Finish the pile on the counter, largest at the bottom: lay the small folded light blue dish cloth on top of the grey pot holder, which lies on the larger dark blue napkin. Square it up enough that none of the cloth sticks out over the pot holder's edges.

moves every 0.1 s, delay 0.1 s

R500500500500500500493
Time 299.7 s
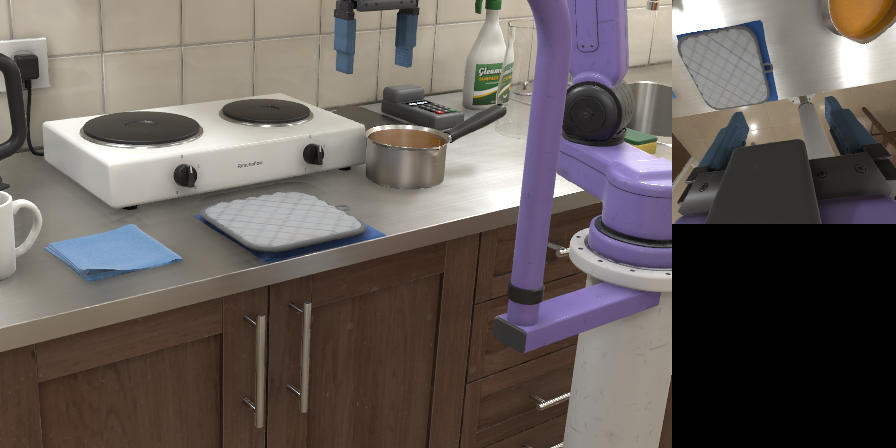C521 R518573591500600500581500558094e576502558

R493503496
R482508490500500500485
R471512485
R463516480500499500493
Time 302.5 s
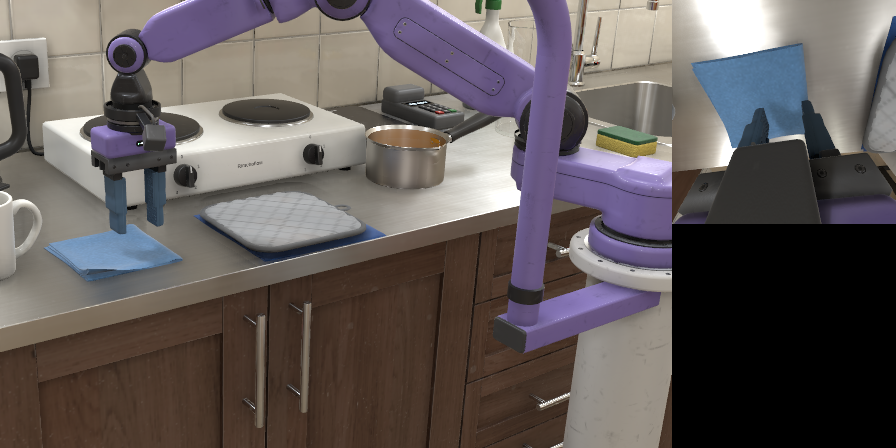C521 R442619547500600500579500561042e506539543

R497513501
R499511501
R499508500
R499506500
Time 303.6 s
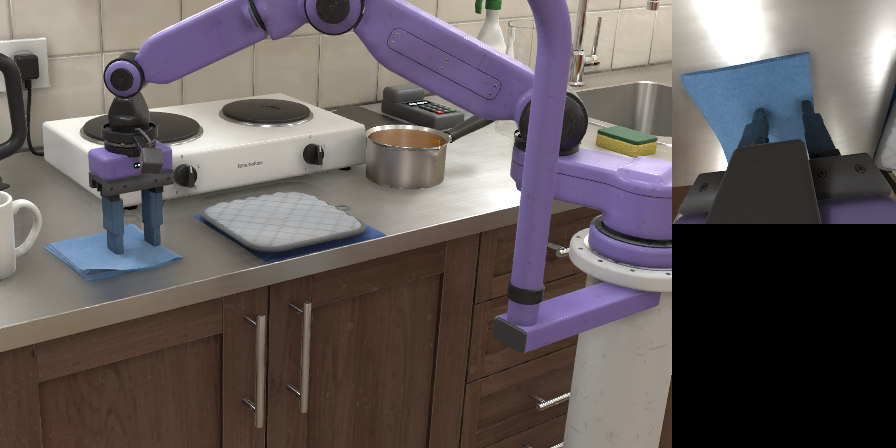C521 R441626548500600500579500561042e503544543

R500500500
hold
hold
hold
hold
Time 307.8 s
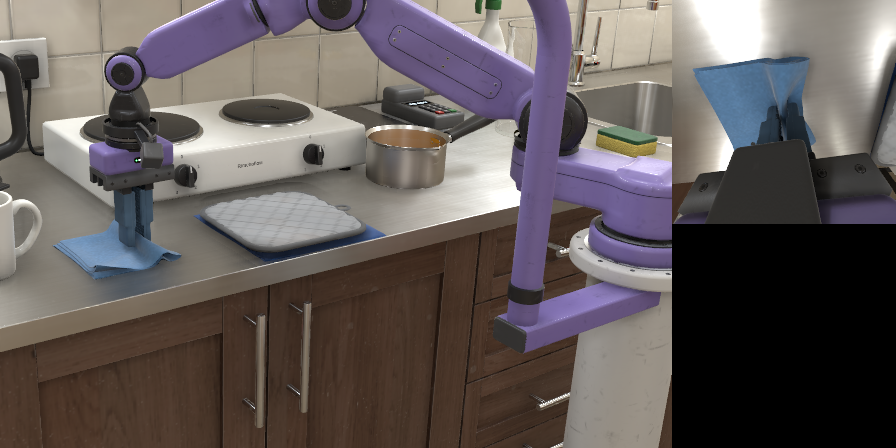C521 R441623548500600500579500561008e504542543

R512466504500501500500
R517463507500502500500
R523466509
R528471510500501500500
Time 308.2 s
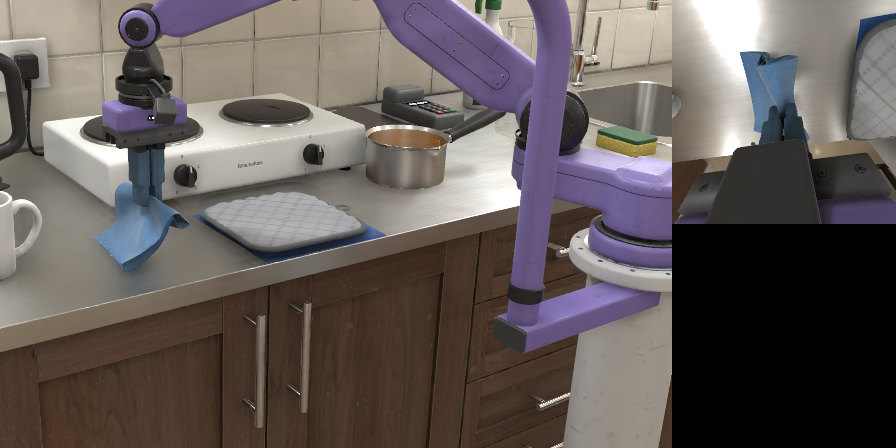C521 R446609550500600500581500559008e511532544

R532477512500502499500
R533482512
R529488510499501500500
R522492508
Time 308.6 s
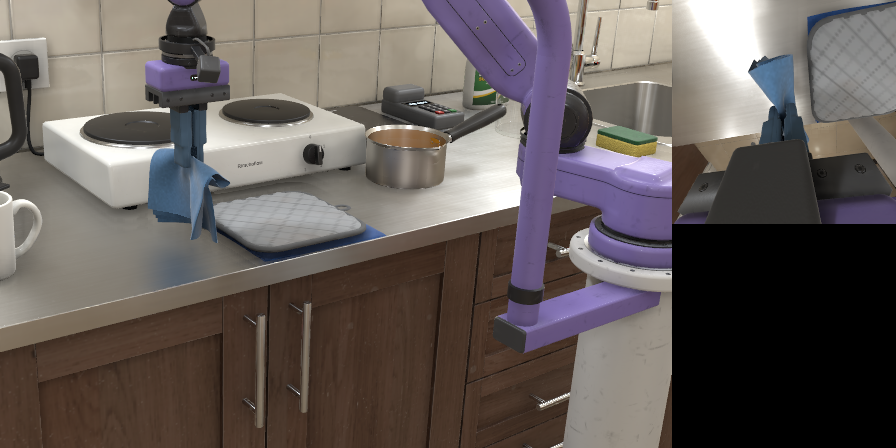C521 R460598555500600500582500557007e524520547

R511496504
R503499501
hold
hold
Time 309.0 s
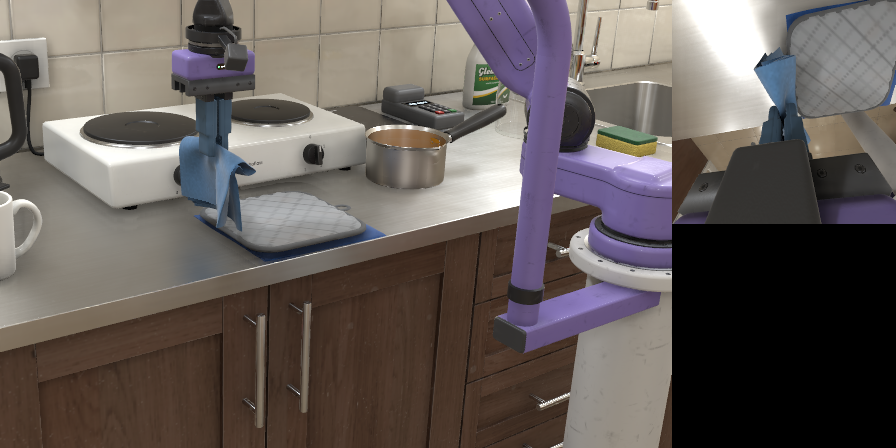C521 R466596557499600499582501557007e529516549

R501500501
R508502506
R516505512
R523508516500501499500
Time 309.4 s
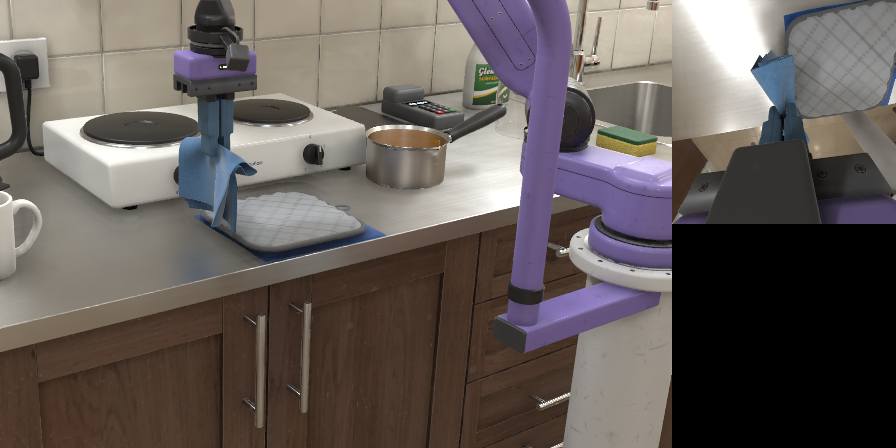C521 R467596559500600500582501557007e530516550

R527511519
R529515520
R529520519501500500500
R528522518
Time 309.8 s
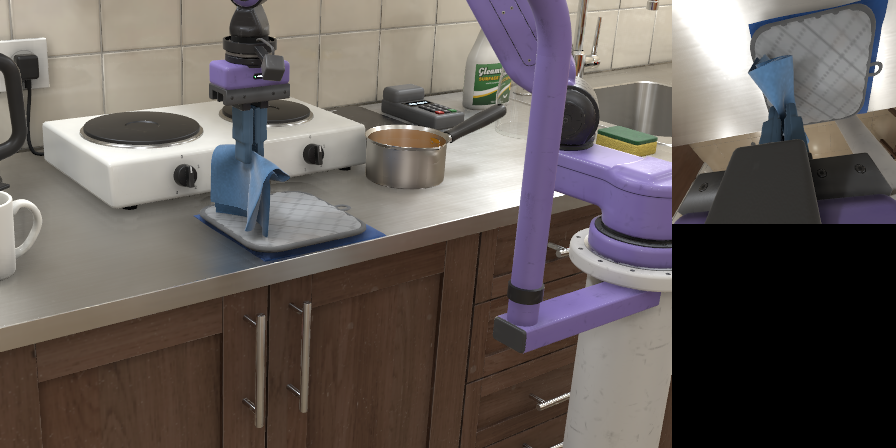C521 R478601567500600500583500556007e537513554

R528523518
R526521516
R522518513
R517514511500501500500
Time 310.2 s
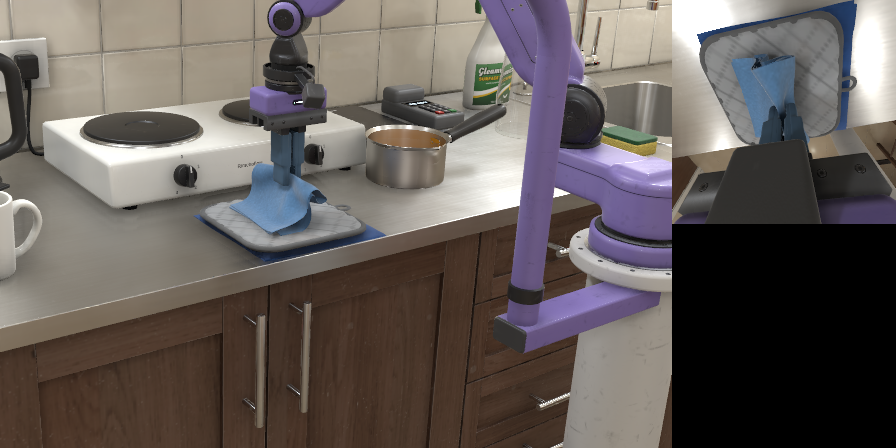C521 R490611575500600500583500556007e541513559

R512512508
R504511503
R498511499
R495510497
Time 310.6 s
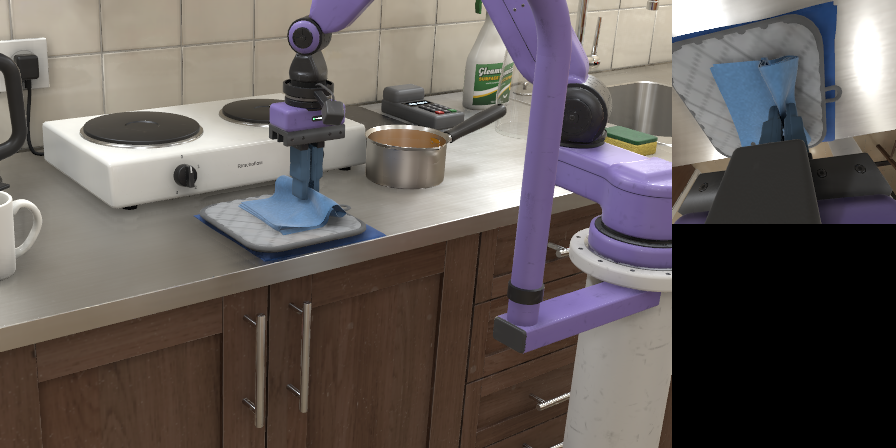C521 R495617578500600500583500555007e541514562

R495509497
R496506497
R497505498
hold
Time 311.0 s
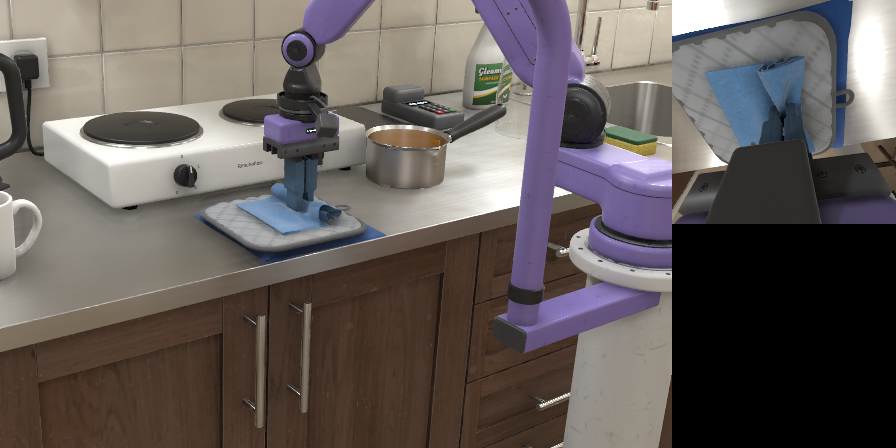C521 R494621577500600500583500555008e538515562

hold
R500503499500500500508
R500503500500500500519
R500503500
R501503500500500500530
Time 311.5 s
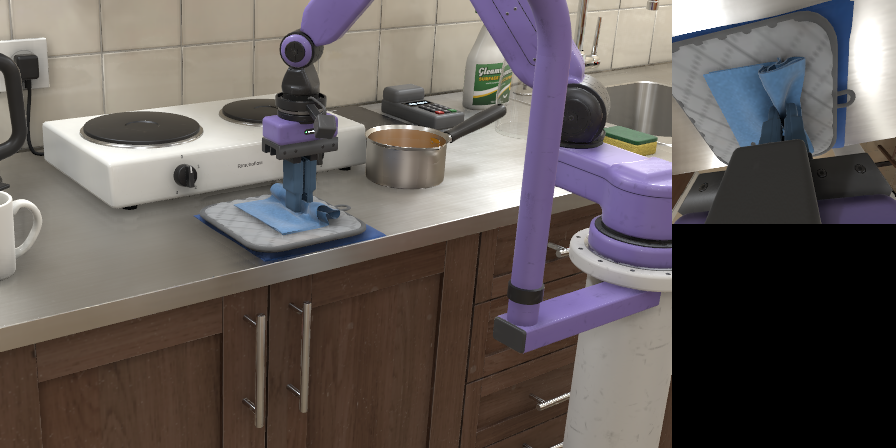C521 R493621577501600501584499555008e538516562

hold
R501502501500499500511
R502501501
hold
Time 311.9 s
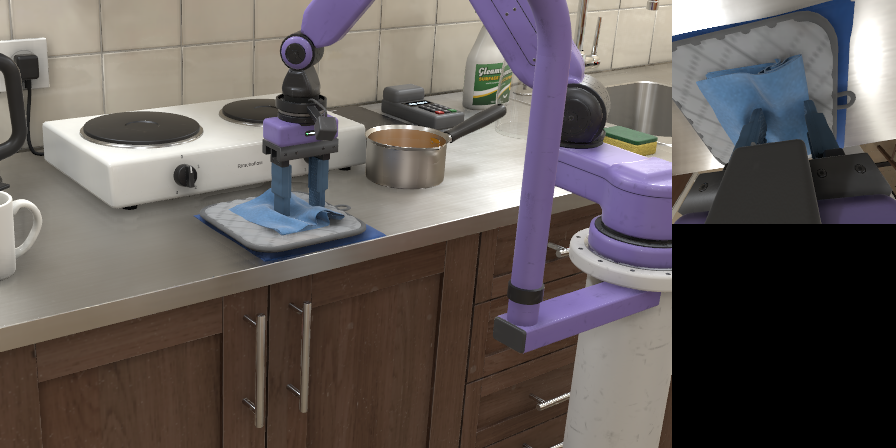C521 R494622577501600501583499556047e537516562

R501499501
R501494501
R501486500
R501477499500500500522
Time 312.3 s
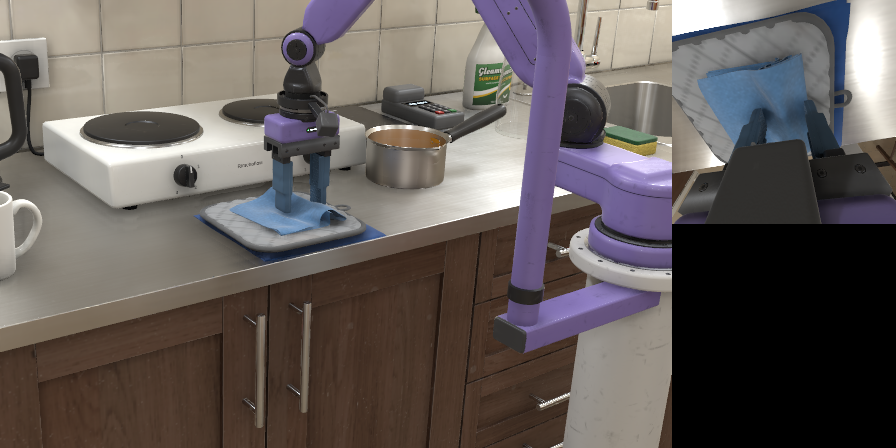C521 R494620578501600501583499556048e538515562

R502467497
R504459494500500500540
R507457489500501500540
R510461485500501500540e529487489
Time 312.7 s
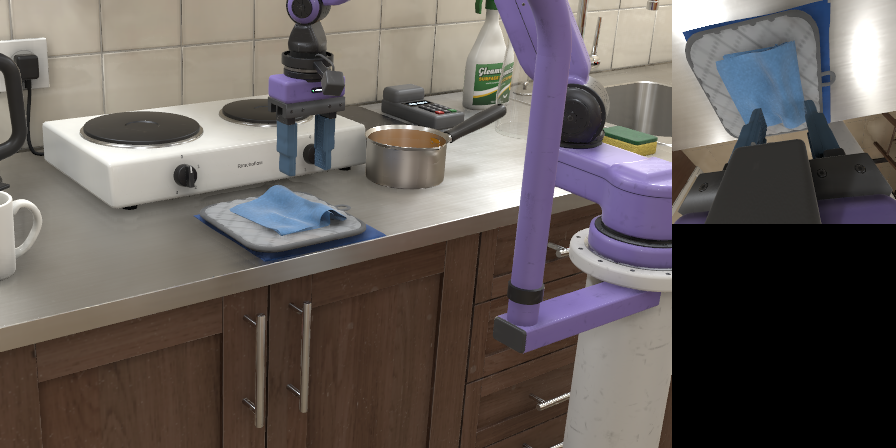C521 R496604576500600501583499555053e547510558

R511471485500500500526
R509481488
R505491492
hold
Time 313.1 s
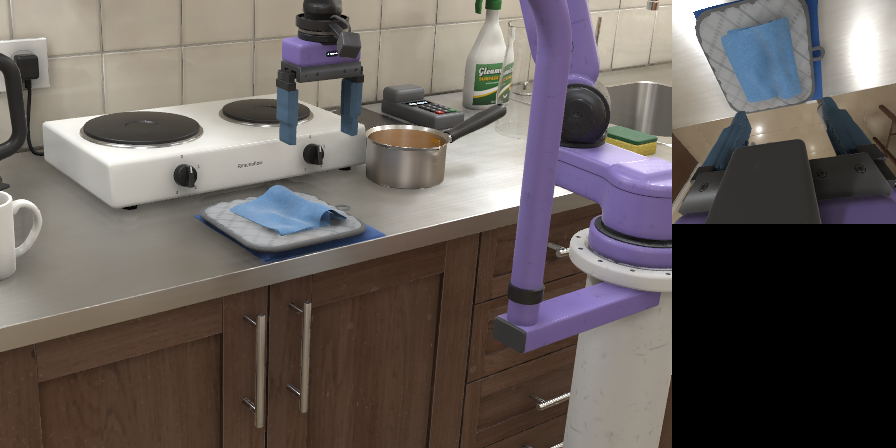C521 R500592570500600501583500555088e558505554

R500500500
hold
R500500500
hold
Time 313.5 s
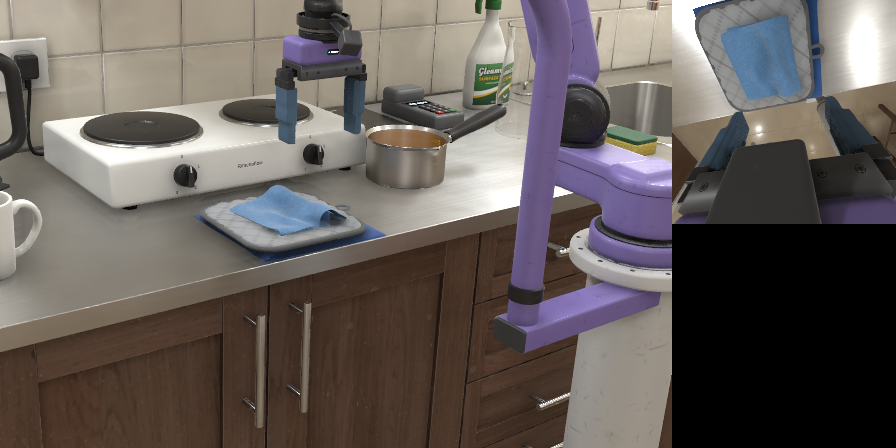C521 R500592570500600501583499555094e558505554

hold
hold
hold
hold
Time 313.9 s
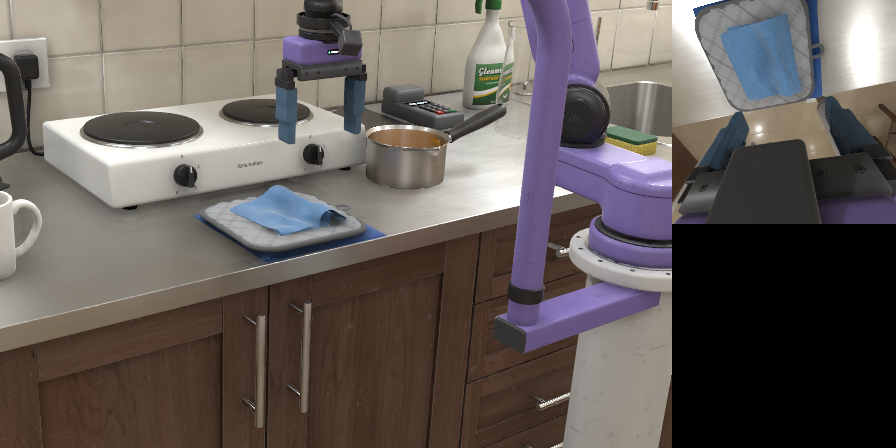C521 R500592569500600501583499555094e558505554

hold
hold
hold
hold
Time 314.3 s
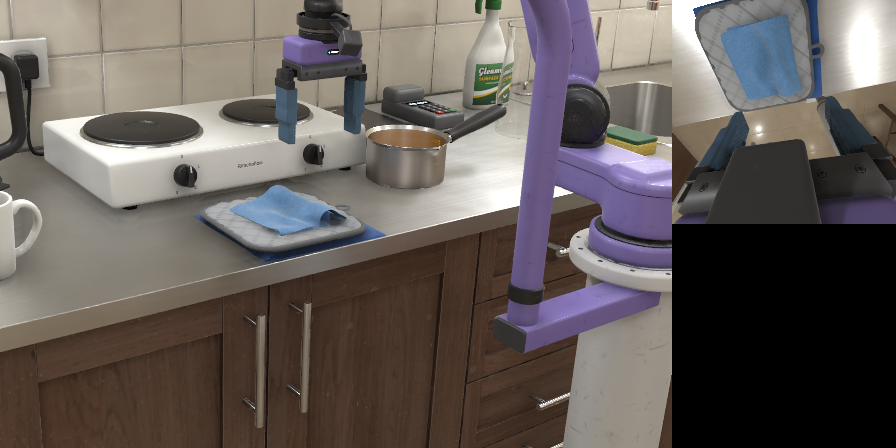C521 R500592569500600501583499555094e558505554

done
